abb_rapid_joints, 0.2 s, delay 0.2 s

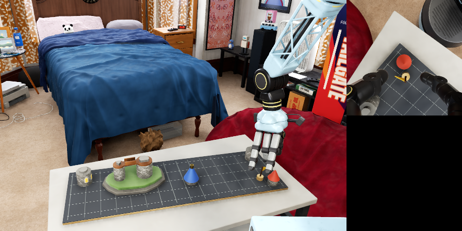R joints 2 38 10 112 -22 42 -118, 624 21 129, -14 -16 -98, -78 62 1, 58, tips 0 -41 176, 30 122 159, 0 40 178, -30 115 165. Torso joints 564. Camera -224 386 706, 89 -1 -45, 0 -100 2
MoveAbsJ [1.6,37.6,9.8,112.4,-21.5,41.8,-117.5], vmax, fine, tool0;
g_MoveTo 57.6;
Set_thumb [0.0,-41.2,175.7];
Set_index [30.3,122.3,159.2];
Set_middle [0.0,39.7,177.7];
Set_ring [-30.3,115.4,164.8];
Set_torso [563.7];

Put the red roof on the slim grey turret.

MoveAbsJ [1.5,40.2,8.7,113.3,-22.9,38.4,-116.5], vmax, fine, tool0;
g_MoveTo 58.4;
Set_thumb [0.0,-41.5,175.7];
Set_index [30.3,125.7,155.8];
Set_middle [0.0,39.9,177.7];
Set_ring [-30.3,122.5,159.3];
